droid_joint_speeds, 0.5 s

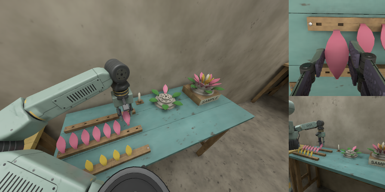R joints -66 102 67 128 66 100 107, 568 -3 949, 0 0 -100, -13 99 0, 38. Torso joints 610. Base. Camera 238 -20 1349, 74 -18 -65, -24 -97 0

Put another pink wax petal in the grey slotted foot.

[0.65, 0.16, 0.28, -0.51, 0.10, -0.10, -0.32, 0.70, 0.000, 0.000, 0.000, 0.000]
